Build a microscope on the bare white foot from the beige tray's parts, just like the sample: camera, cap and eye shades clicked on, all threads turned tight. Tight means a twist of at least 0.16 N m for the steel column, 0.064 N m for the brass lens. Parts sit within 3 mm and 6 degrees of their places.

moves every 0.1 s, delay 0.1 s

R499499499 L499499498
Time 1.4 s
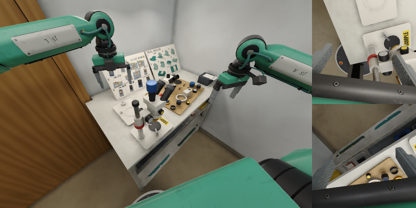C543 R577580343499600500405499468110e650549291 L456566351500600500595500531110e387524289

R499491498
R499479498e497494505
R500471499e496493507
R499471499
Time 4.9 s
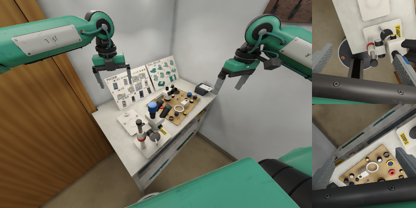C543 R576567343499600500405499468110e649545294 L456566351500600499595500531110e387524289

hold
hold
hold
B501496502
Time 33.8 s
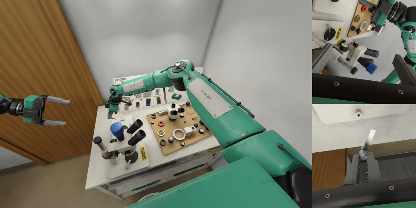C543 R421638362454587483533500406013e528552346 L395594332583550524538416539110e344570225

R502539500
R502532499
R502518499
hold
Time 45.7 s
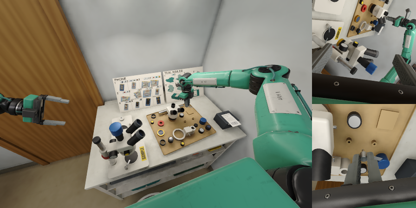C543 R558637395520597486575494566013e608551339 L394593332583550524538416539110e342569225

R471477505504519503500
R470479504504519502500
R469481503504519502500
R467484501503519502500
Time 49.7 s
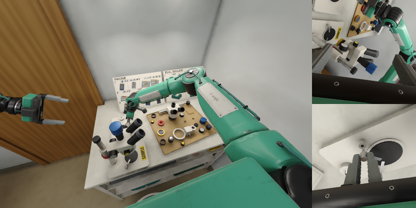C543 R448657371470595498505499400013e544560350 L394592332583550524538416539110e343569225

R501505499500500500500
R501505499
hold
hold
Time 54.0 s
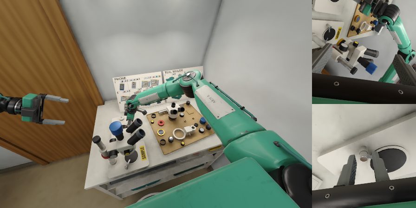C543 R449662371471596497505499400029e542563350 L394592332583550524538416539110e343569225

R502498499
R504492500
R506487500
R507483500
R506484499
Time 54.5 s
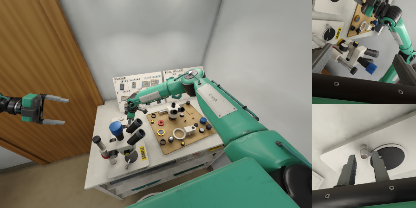C543 R450659371471596497505499400029e544561350 L394592332583550524538416539110e343569225

R504489500
R502497499
hold
hold
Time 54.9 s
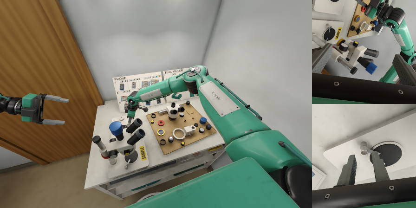C543 R451655372471596497505499400029e546558350 L394592332583550524538416539110e343569225

R507486504501499501509
R514474511501498502500
R522468523503496504500
R527470532504494506500
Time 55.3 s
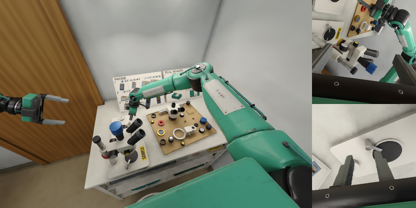C543 R454648375469595498507500400038e550555351 L395592332583549524538416539110e343569225

R530471537505493508500
R533474537505493508500
R537479534505493508500
R541483532505493508500
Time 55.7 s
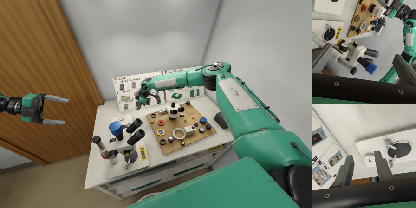C543 R467637391459591501517509402038e566554351 L394592332583550524538416539110e343569225

R546488529506494508500
R549492525506494507500
R550495522506494507500
R551498521506494507500
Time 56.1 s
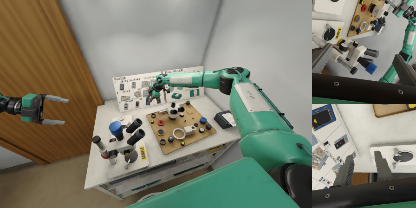C543 R486632403449586504525519405038e584558348 L394592332583550524538416539110e343569225

R552501519506493507500
R553503516506493507500
R553507512507494508500
R553511507507494508500
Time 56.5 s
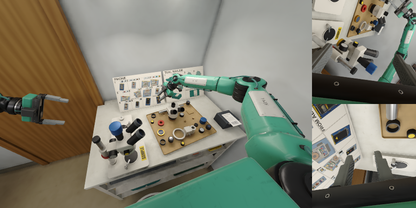C543 R507633412439579506531530410038e601565343 L394592332583550524538416539110e343569225

R551516502507494507500
R550520498508494507500
R547523494508495507500
R542526493507495506500
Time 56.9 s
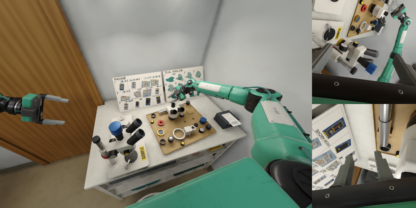C543 R529641413430571508534544417038e615574334 L394592332583550524538416539110e342569225

R524529495504496504500
R505529498502498502500
R496519499
hold
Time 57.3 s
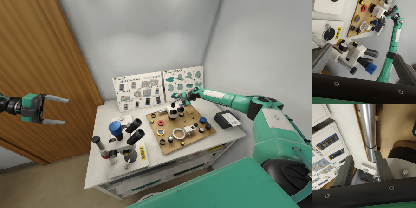C543 R537653412426566509535550421038e619583329 L394592332583550524539416539110e342569225

hold
R501498498
hold
hold
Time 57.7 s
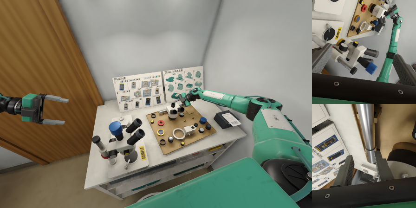C543 R537653412426567509535550421038e618584329 L394592332583550524539416539110e342569225

hold
R499499499
R499499499
hold
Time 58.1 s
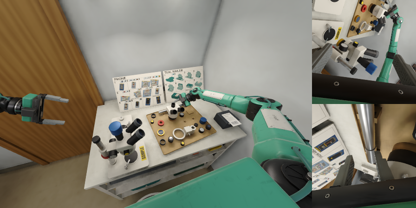C543 R537653412426567509535550421038e618584329 L394592332583550524539416539110e342569225

hold
R496508500500501500500
R492517500
R490523500
R490523501
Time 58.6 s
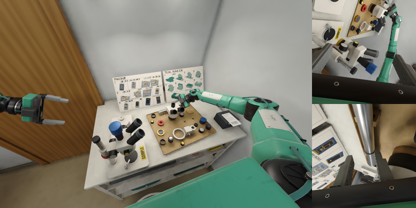C543 R535657412426567509535550420038e616586330 L394592332583550524539416539110e342569225

R491520500
R494513500e489507504
R498507499e493503503
R499503499501501500463e496503502
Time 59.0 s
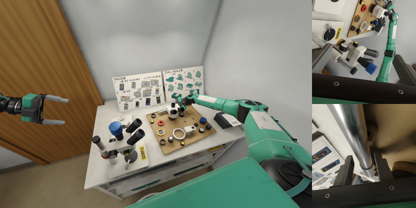C543 R531665413426567510534550420037e612590332 L394592332583550524539416539110e342569225

Re497502502
hold
R500501500500500500500
hold
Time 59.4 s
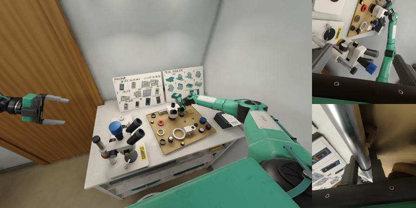C543 R531666413426566510534550420022e611590332 L394592332583550524538416539110e342569225

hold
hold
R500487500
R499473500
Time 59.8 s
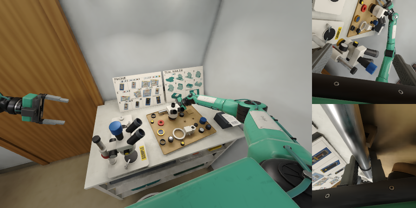C543 R531666413426567510534550420022e611590332 L394592332583550524538416539110e342569226

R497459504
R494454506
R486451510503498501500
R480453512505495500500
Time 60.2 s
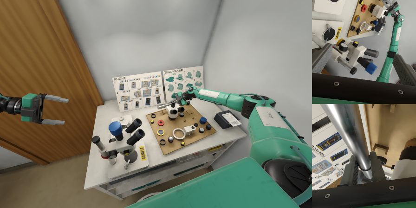C543 R529650415426567510534550421022e614583332 L394591332583550524539416539110e342569225

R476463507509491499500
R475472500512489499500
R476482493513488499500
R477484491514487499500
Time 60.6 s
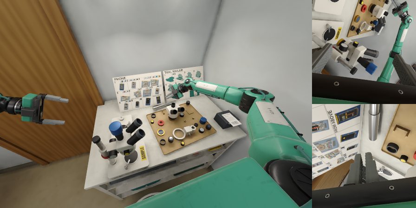C543 R519636417426566510545560434000e611577336 L394592332583550524538416539110e343569225

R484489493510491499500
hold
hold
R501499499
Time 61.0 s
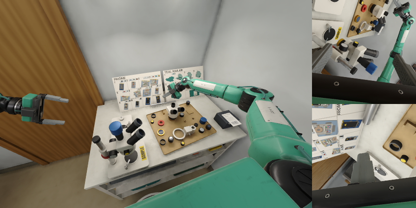C543 R513632415426566510552566446000e610576337 L394592332583550524538416539110e343569225

R502502502499502498500
R503508506497506493500
R503513510496510489500
R504515513495512488500
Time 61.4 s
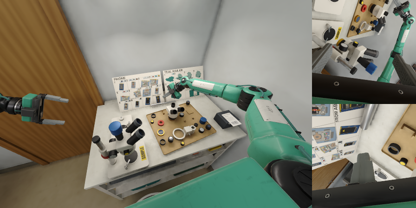C543 R514635417431571512553561441000e608575338 L394592332583550524539416539110e342569225

R506516514495512487500
R506517513495512487500
R507517514496513487500
R507516514497514487500
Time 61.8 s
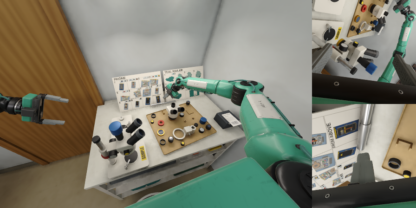C543 R516642423448584517551546428000e601570342 L394592332583550524538416539110e342569225

R506516513497514487500
R506515513497514487500
R506515513498514487500
R506515513499515487500
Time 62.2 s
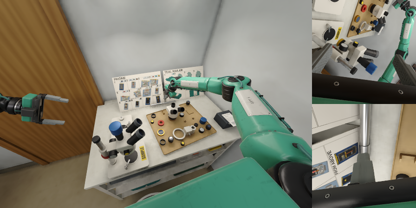C543 R518650429469593522542534416000e590567347 L394592332583550524538416539110e343569225

R507515512499514488500
R506514511499513489500
R505509507500509492500
R502504502
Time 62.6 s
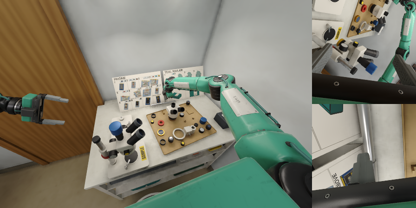C543 R521656435490596524530526408000e577567350 L394592332583550524538416539110e343569225

R502499499500501499500
hold
R501499499
hold
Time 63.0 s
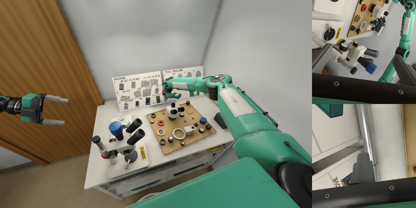C543 R521657435492597524529526408000e574568350 L394592332583550524538416539110e343569225

R501506501
R501516504501501500500
R501520505
R501516504
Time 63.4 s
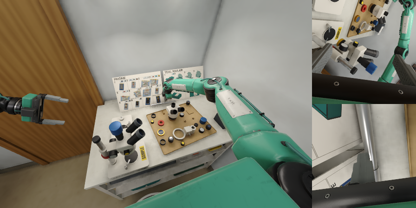C543 R521663437492597525528526408000e570572350 L394592332583550524538416539110e343569225

R501508502
hold
hold
hold
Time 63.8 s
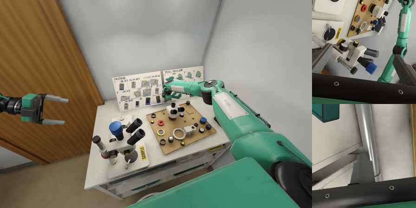C543 R521664438492596525528526408000e569574350 L394592332583550524538416539110e343569225

hold
hold
hold
R502501495
R503502491
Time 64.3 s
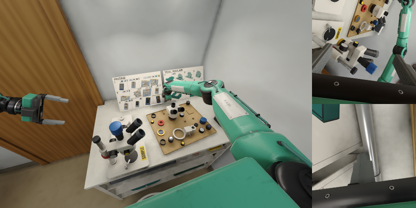C543 R521664438492596525528527408000e569574350 L394592332583550524538416539110e343569225

R504502489
R504502488
R504502489
R504502489
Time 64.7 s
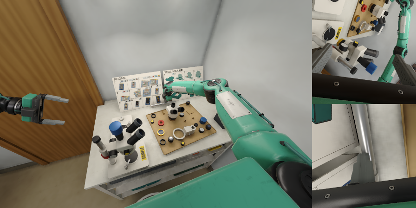C543 R522665434492596525528527408000e574572350 L394592332583550524538416539110e343569225

R504503489
R504502489
R503503489
R503502490
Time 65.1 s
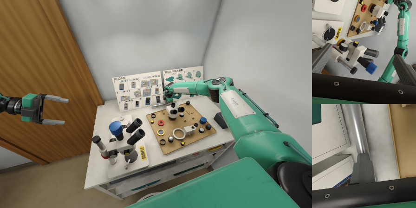C543 R523665431492596526528527408000e577570350 L394592332583550524538416539110e343569225

R503502489
R503502489e501496501
R502502493e498499501
R501500497499500500537
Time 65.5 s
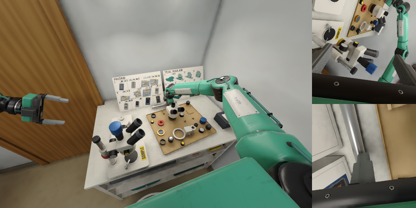C543 R524666427492596526528527408000e580568349 L394592332583550524538416539110e343569225

R500492499
R499482501
R499472505
R499471507
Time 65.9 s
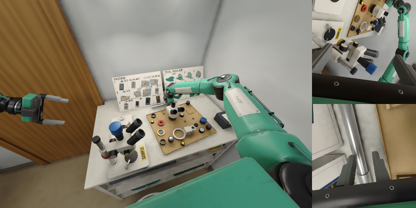C543 R524663426492597525528526407037e581566349 L394592332583550524538416539110e343569225

R499481505
hold
hold
hold
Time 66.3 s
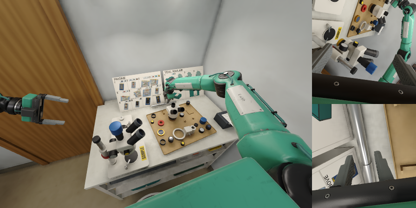C543 R523655429492597525528526407037e581563349 L394592332583550524538416539110e343569225

hold
hold
R502498499
hold
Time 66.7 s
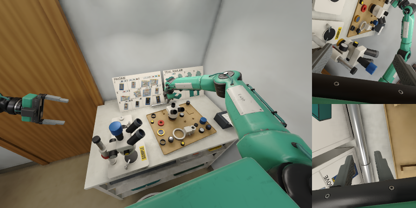C543 R523655429492597525528526407037e581563349 L394592332583550524538416539110e343569225

hold
R501499498
hold
hold
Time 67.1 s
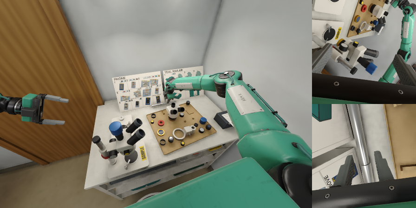C543 R524655429492597525528526407037e581563349 L394592332583550524538416539110e343569225

R502499499 L502499500
R505499499500501500500 L504499501 B500500502
R509500498 L506499503500501500500 B500500505
R513499497501502500500 L507499505500502500500 B500500508
R517499497501502500500 L509499507500502500500 B500500510
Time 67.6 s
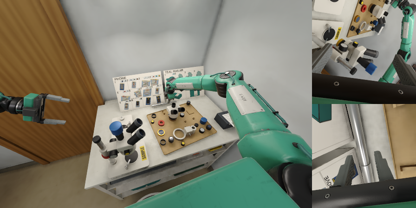C543 R525655429493597525527526407037e583562349 L395592333584550524539416539110e343569226

R520499497500502500500 L512499509500503500500 B500500513
R524499496500503500500 L514499511500503500500 B500500515
R526499495500504500500 L516499512500503500500 B500500517
R529499494500504500500 L518498512501504500500 B500500519
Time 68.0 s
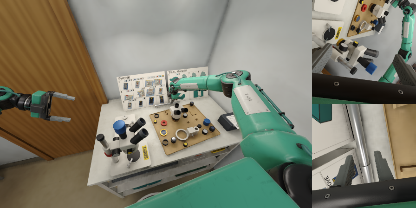C543 R533655428493596526524526406037e589561347 L400592337585550520540416537110e344570233

R531499493500504500500 L519498513501504500500 B500500520
R533499493500504500500 L520499514500504500500 B500500521
R535499492500505500500e519497493 L521499515500505500500 B500500523
R535499492500505500500e518496492 L522499515500505500500e508501518 B500500523
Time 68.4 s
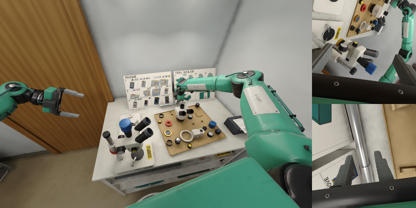C543 R547655425495596526518526405037e599560344 L407592343586549515542416535110e347572242

R535499490500505500500 L523499514500504500500e511499528 B500500523
R535498489500505500500 L522499514500505501500 B500500523
R535498489500504500500 L523498514500505501500 B500500524
R533499489500504499500 L523500512500504500500 B500500523
